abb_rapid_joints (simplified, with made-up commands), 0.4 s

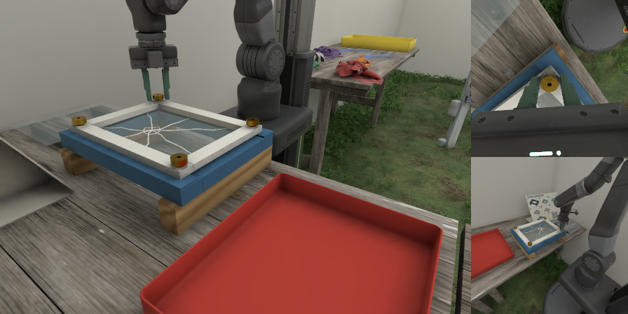R joints 7 18 108 0 53 118, 397 -107 119, 0 0 -100, -82 57 0, 34. Torso joints 413. Base. Camera 904 496 336, -73 -51 -46, -58 82 1
MoveAbsJ [6.9,18.3,108.3,-0.1,53.4,117.6], v10, fine, tool0;
g_MoveTo 33.8;
Set_torso [413.1];
Set_base [0.0,0.0,0.0];

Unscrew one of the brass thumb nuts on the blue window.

MoveAbsJ [6.9,18.2,108.5,-0.1,53.4,117.7], v10, fine, tool0;
g_MoveTo 0.0;
Set_base [0.0,0.1,0.0];
